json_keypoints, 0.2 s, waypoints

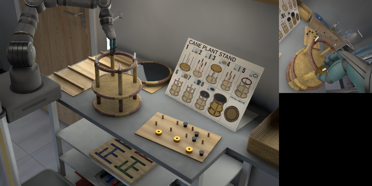R 414 -196 246, 1 0 -100, -56 -83 -1, 21, tips 13 20 104, 18 54 106, 4 53 105. Base. Camera -664 -1351 1005, 62 57 -53, 68 -74 1
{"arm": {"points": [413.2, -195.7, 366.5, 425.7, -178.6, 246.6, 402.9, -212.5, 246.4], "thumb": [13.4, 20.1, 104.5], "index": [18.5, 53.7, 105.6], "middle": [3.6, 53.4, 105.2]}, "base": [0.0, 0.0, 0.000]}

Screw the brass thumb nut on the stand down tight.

{"arm": {"points": [413.6, -193.6, 364.2, 425.9, -188.6, 244.2, 401.5, -198.1, 244.2], "thumb": [14.5, 29.4, 102.4], "index": [17.6, 44.0, 102.6], "middle": [3.7, 48.9, 103.5]}, "base": [0.1, -0.1, 0.000]}
